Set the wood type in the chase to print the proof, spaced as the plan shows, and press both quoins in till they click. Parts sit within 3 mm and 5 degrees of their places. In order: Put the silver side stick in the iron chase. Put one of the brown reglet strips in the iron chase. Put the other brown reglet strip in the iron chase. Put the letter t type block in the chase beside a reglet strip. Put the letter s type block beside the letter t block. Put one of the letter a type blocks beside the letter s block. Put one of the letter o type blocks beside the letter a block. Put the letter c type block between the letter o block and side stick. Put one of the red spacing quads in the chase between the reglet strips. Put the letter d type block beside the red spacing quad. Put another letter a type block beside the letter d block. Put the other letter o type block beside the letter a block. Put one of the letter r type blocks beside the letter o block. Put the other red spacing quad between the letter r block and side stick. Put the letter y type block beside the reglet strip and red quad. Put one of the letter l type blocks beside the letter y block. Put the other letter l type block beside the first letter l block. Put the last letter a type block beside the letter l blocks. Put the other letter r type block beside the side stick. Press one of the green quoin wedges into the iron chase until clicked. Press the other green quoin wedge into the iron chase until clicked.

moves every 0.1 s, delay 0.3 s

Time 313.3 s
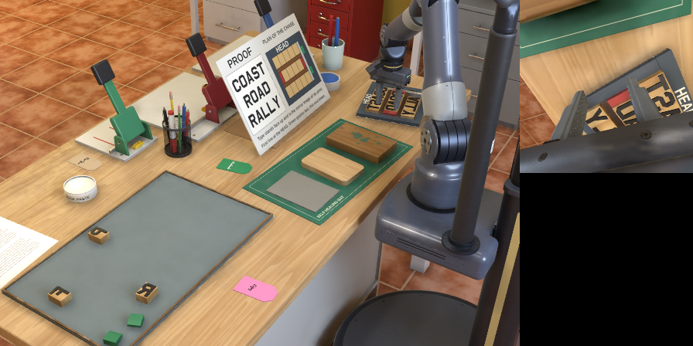C536 R596784732501600501422500562049e610666672

R457495452500513501500
R458496453499512501503
R458497453499512501500
R458498454499512501500
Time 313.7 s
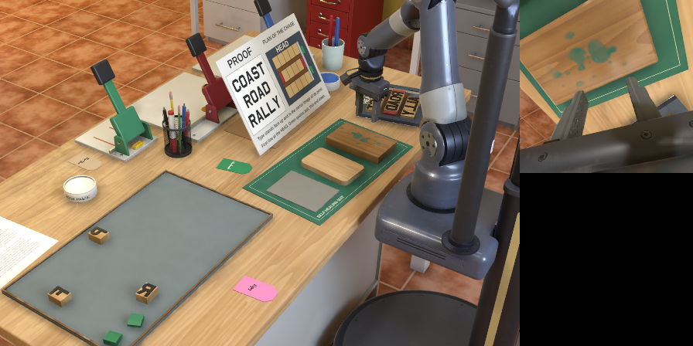C536 R577782711501600501435500576049e604661659

R457498452499513501500
R457499453499513501500
R457499453499512501500
R457500453499512500500
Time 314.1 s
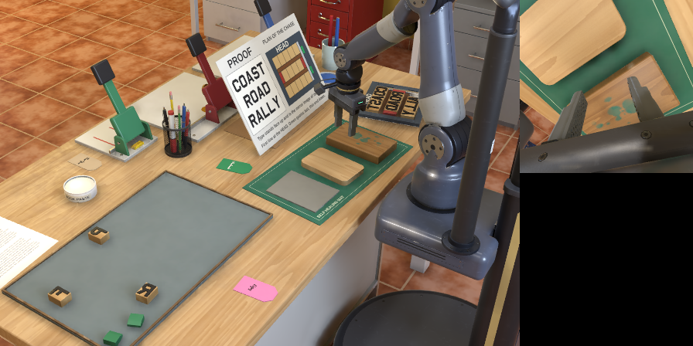C536 R557781688501600500452500588052e600659650

R457500453499513500503
R457501453500513501500
R457501453500512501500
R457502453499512501500
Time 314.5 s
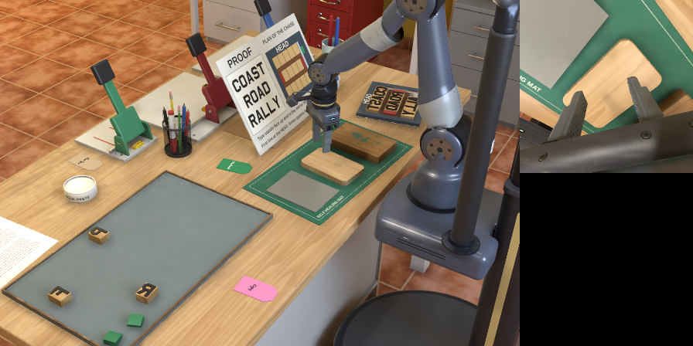C536 R539781667502600500470500595055e593660644

R457502454499512501500
R457502453499512501500
R457502453499512501500
R457503453499512500500
